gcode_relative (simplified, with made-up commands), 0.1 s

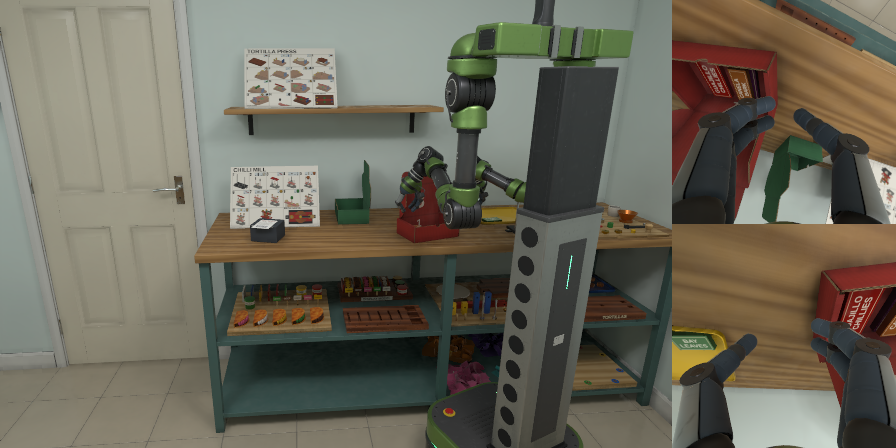R 465 -179 993, 30 -2 -95, 9 100 1, 58, tips 0 -39 146, 12 37 147, -12 37 147. L 461 156 1041, 36 -17 -92, 13 98 -13, 20, tips 0 19 146, 12 -18 146, -12 -17 146. Base. Camera -1032 1237 1542, 85 -43 -30, -45 -89 -1

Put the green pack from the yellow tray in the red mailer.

T1 G91 G1 X7.7 Y-22.5 Z-1.9 A0.1 B1.6 C-0.8 S89.2
T1 M100 (index) 0.0 1.0 0.0
